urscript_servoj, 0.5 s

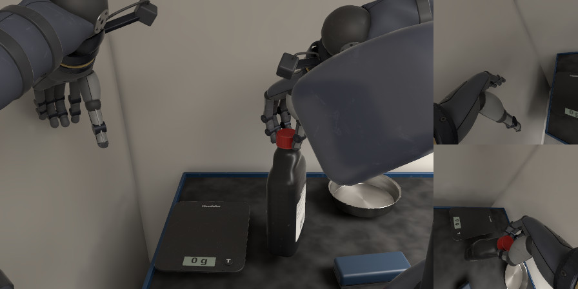R joints -9 133 27 122 104 -53 54, 470 -252 1199, 0 0 -100, 100 0 0, 31, tips 15 24 124, 21 69 125, 4 71 126, -12 64 122, -27 85 110. L joints 126 17 -100 75 -88 80 -122, 612 38 1275, 0 0 -100, -100 0 0, 96, tips 15 12 123, 21 -106 124, 4 -106 125, -13 -107 122, -28 -104 102. Torso joints 717. Camera -22 253 1560, 72 -52 -46, -62 -78 -7
servoj([-0.1593, 2.3282, 0.4703, 2.1279, 1.8076, -0.9231, 0.9488]) # right
rq_move(173) # right
set_thumb([0.015, 0.024, 0.124]) # right
set_index([0.021, 0.069, 0.125]) # right
set_middle([0.004, 0.071, 0.126]) # right
set_ring([-0.012, 0.064, 0.122]) # right
set_little([-0.027, 0.085, 0.110]) # right
servoj([2.2020, 0.2972, -1.7373, 1.3108, -1.5405, 1.4025, -2.1283]) # left
rq_move(0) # left
set_thumb([0.015, 0.012, 0.123]) # left
set_index([0.021, -0.106, 0.124]) # left
set_middle([0.004, -0.106, 0.125]) # left
set_ring([-0.013, -0.107, 0.122]) # left
set_little([-0.028, -0.104, 0.102]) # left
set_torso([0.717])

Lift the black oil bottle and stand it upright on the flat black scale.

servoj([-0.1237, 2.3420, 0.5271, 2.0508, 1.9159, -1.0054, 0.8625]) # right
rq_move(213) # right
set_thumb([0.019, 0.062, 0.108]) # right
set_index([0.020, 0.046, 0.117]) # right
set_middle([0.005, 0.055, 0.120]) # right
set_little([-0.027, 0.084, 0.110]) # right
servoj([2.2038, 0.3011, -1.7371, 1.3184, -1.5411, 1.4024, -2.1244]) # left
